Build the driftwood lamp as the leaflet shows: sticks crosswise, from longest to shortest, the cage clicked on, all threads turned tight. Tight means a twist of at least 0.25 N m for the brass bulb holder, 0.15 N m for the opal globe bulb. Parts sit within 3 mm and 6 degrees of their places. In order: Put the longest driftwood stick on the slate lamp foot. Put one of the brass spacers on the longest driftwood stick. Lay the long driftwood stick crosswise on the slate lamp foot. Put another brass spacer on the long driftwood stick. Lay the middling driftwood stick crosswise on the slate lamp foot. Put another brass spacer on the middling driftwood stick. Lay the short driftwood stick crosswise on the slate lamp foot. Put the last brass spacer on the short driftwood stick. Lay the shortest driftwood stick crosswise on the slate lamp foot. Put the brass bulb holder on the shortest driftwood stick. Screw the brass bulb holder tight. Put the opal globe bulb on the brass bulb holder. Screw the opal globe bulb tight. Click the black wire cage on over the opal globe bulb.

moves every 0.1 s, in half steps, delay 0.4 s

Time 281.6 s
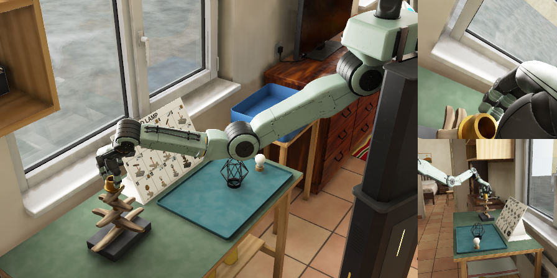C531 R419733566500600500435500576046t520522649i531588650m508587650r487551567e525693558

R500500500498430501500
R500498500498430501500r500500502
R501500502497432499500
R499500503497432499500r500500501
R498498501497432499500
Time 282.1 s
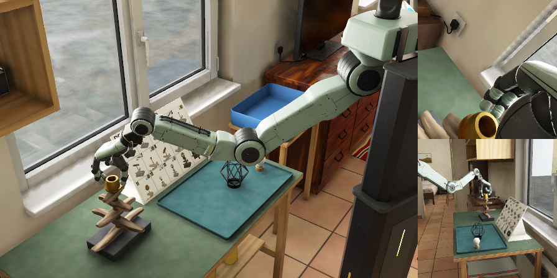C531 R419734566500600501402500520055t519519649i531593650m508592650r487548577e531703568

R500498500497438499500
R500498500497444499500
R500498500497446499500t500502500i500497500m500498500
R500498500498454501500t500505500i500494500m500495500
R500498500498464501500i500494500
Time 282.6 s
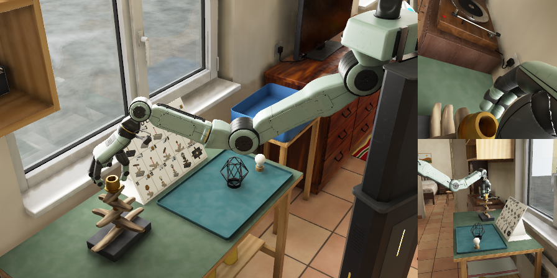C531 R419734566500600501411501455054t519519649i531593650m508592650r487548580e527697577

R501498502499480498500t500505500i500493500m500495500
Rt500504500i500493500m500495500
Rt500504500i499498499m500495500
Rt500499500m500499500
R501500502500504500500t501504499i499495499m500499499r500500499
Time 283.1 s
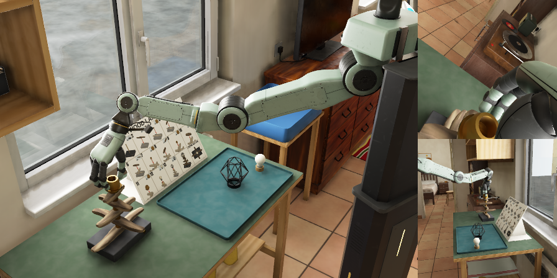C531 R419734565499600500441500420046t519523649i531587650m508588650r487548580e518680583

R501500502500516500500t501508499i499492499m500497499r500500497
R502500499500528500500t501512498i499490499m500495498r500500496
R503500501500540500500
R501500502500548500500r500500497
R500500500501552502500t502510498r500500497
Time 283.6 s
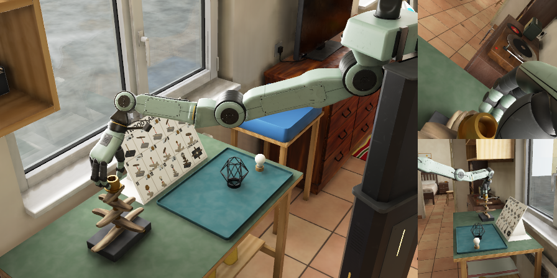C531 R419734565500600500442500419043t519524649i531586650m508586650r487548580e518677583

R500500500501558502500t502511498r500500497
R501500502500566500500r500501497
R500500500500570500500r500501497
R500500500502572499500
R502500499502570499500t502511498r500501497
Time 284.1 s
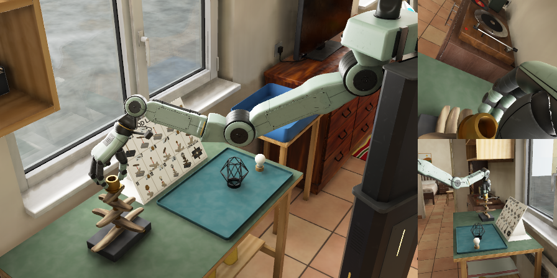C531 R419734565500600500418500443040t518526649i531585651m508585649r487548575e526694579

R500500500502570499500
R500500500502570499500
R502500499502572499500r500501498
R500500500502572499500
R500500500502568499500
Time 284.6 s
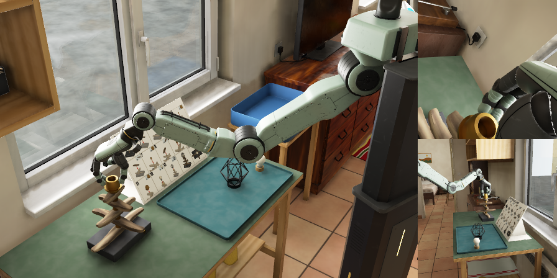C531 R419734566500600499401500511040t519526648i531585651m508584649r487550570e531703570

R500500500502562499500
R500500500502558499500t502511498i499493498r500501500
R500500500502550499500t501505500i500497500m500499500
R500500500502538499500t501500500i500501500m500501500r500499500
R500498500500514500500t501500500r500499500
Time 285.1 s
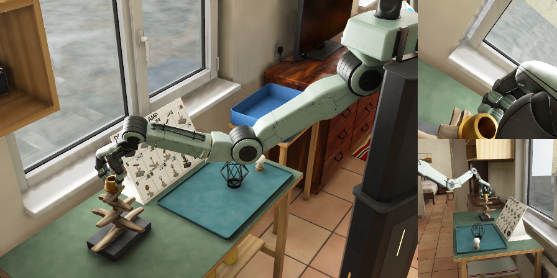C531 R419734566500600499425500566040t519525648i531584651m508584649r487551567e527695560

R500500500499484498500t501500500i500501500m500501500
R500500500499462498500t501499500i500501500m500501500
R503500501500450500500t500498500i500502500m500502500
R503500501501446502500t500494500i500506500m500506500r500500502
R500500500500440500500i500508499m500507500r500499506
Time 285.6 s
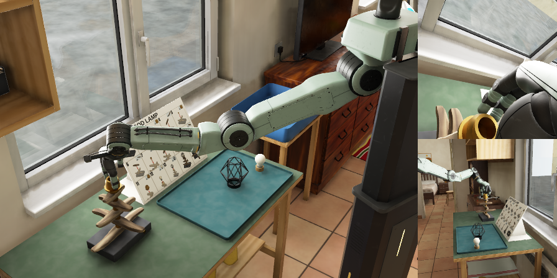C531 R419734566499600500461500592043t518523649i531585651m508585649r487551567e520680555

R500500500498432501500t501497500i500506499r500498509
R500502500498428501500t501501500i499502499m500502500r500498508
R501502502498430501500r500499506
R499498503498430501500r500500504
R500498500497430499500
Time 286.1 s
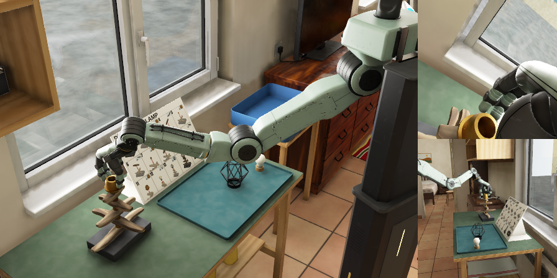C531 R419733566500600501423500564053t519518649i531591651m508591649r487550569e528697560

R500500500497430499500r500500501
R500500500498428501500
R501500502498428501500
R501500502497434499500
R498498501497440499500
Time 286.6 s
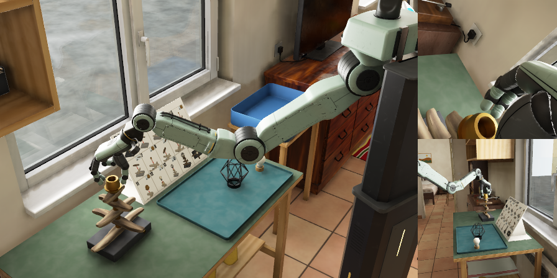C531 R419733566500600501400500509055t520519649i530593650m508593649r487549579e531703570

R500498500497444499500
R500498500499450498500t500504500i500497500m500497500
R500498500499458498500t500505500i500496500m500496500
R502498499497472499500t500505500m500496500
Rt500504500i500496500m500496500
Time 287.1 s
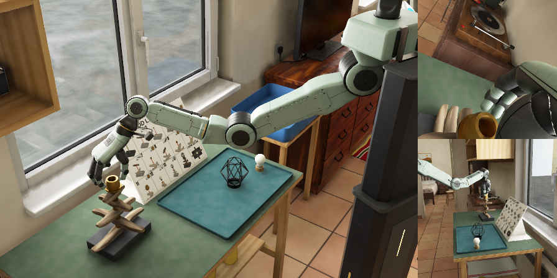C531 R419734566499600501419500441055t520519649i530593650m508593649r487549579e525693580

Rt500504500i500496500m500496500
Rt500499500m500496501
R500500500500500500500i500501501m500496501
Rt500503499i501500500m500500499
Rt500508499i500498500m500499499r500500498
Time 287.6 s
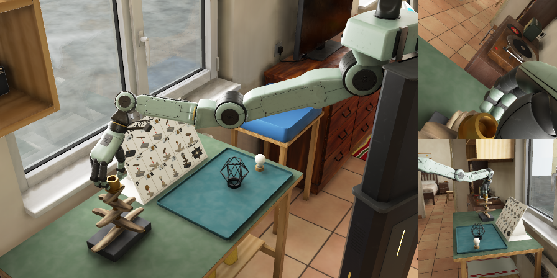C531 R419734565500600500442500418045t520524649i530589650m508588649r487549579e518678583

R501500502t501513498i500495499m500497498r500500496
R500498500500502500500t501515497i499493498m500494498
R500500500500512500500t502523495i499489498m500489497r500500496
R500498500500522500500t502528493i498486497m499486496r500500497
R500498500500536500500t503529492r500500497
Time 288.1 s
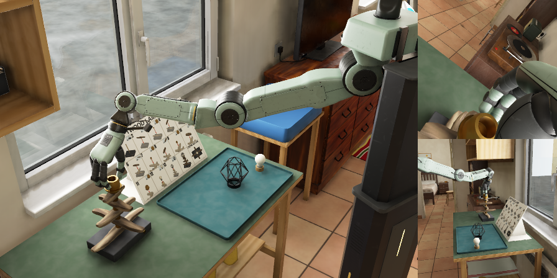C531 R419734565500600500442500418043t520525648i531587650m508586649r487549579e518678583

R500500500500546500500t503530491i498484496m499485495r500501497
R500500500500554500500r500501497
R499500498500560500500r500501497
R499500498501562502500
R498500501503562501500r500501498
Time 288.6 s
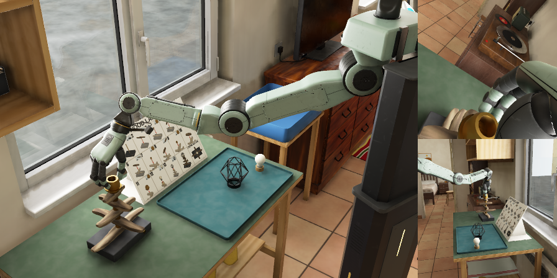C531 R419734566500600500433500426039t519527648i531586650m508585649r487549574e522687582

R498500501502564499500
R498500501500564500500
R498500501501564502500r499501499
R498500501503566501500
R498500501502566499500
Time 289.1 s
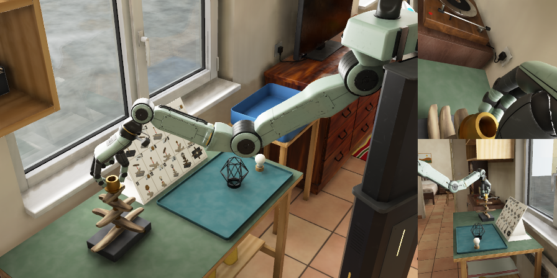C531 R419734565500600500403500477039t519528648i531585650m508585649r487550569e530701575

R499500503502566499500
R499500503502566499500t507530491
R499500503502566499500
R499498503502554499500
R501498502502534499500
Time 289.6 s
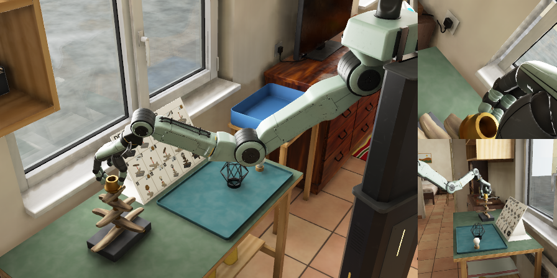C531 R419734565500600499408500538039t517527648i531585650m508585649r486551568e531702565

R501498502502522499500
R502498503502518499500t509531492i498486497
R502498503500518500500
R502500503500520500500
R502500503500520500500
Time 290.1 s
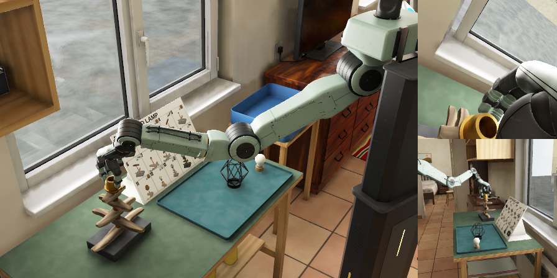C531 R419734565500600500436500577039t517527648i531584650m508585649r486552568e525692558

R501500502502516499500
R501500502502514499500t509532491m500486496
R501500502500500500500
hold
hold
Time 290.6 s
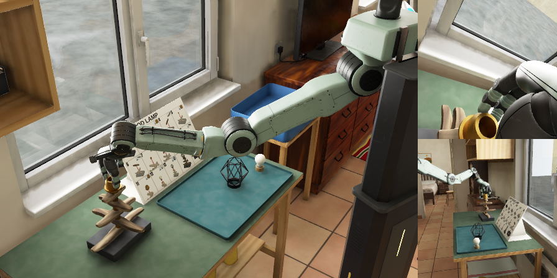C531 R419734565500600500451500587039t517527649i532584650m508584649r486552568e522686556

R500500500500500500500
Rt509532490
Rt508527493i497488497m499488496
Rt503512498i499495499m500495499
Rt499500500i501500500m501500500
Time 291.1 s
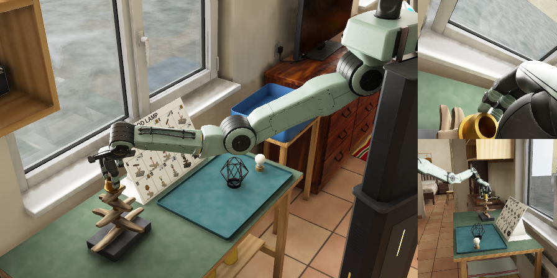C531 R419734565500600500454500589039t518527649i532584650m508584650r486552568e521684555

Rt500499500i500501500m500501500
Ri500501500
Rt501500500i499501500m500501500
R500500500t501499500i500502500m500502500
Rt501494500i500505500m500506500r500499502
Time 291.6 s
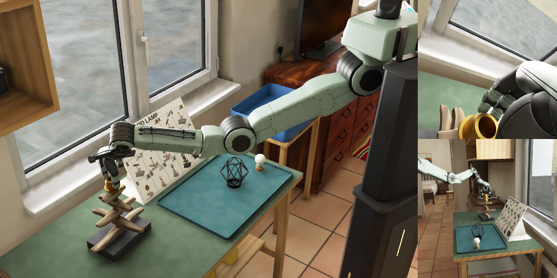C531 R419734565500600500453500588041t517525649i532585650m509585650r486552568e521685556

Rt502491500i500508500m500509500r500499506
Rt502494500i499506500m500506500
Rt501498500r501499507
Rr501499506
Rt500501500r501498505
Rr500499503
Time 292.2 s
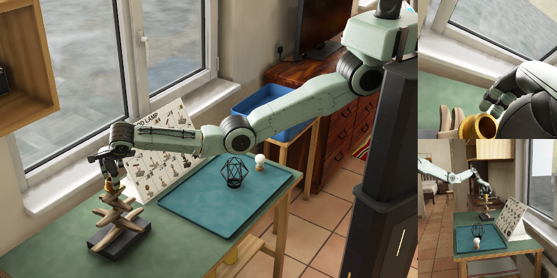C531 R419734565500600500454500589056t519518649i531593650m508593650r486550571e521684555

hold
hold
R500500500500484500500t500501500m500499500
R500500500500466500500t500505500i500497500m500497500r500500499
R501500502500450500500t500502500i500499500m500499500r500500501
R501500502500438500500
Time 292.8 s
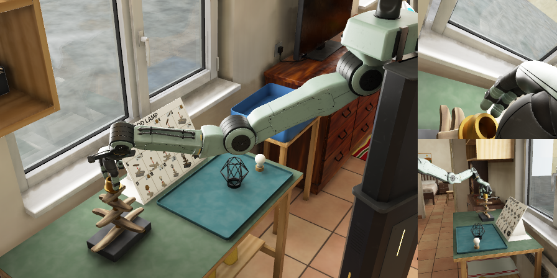C531 R419734565500600500454500589058t519518649i531594650m508594650r487548579e521684555

R501500502498432501500r500500501
R501500502498428501500
R501500502498428501500
R500500500498430501500
R500500500498430501500
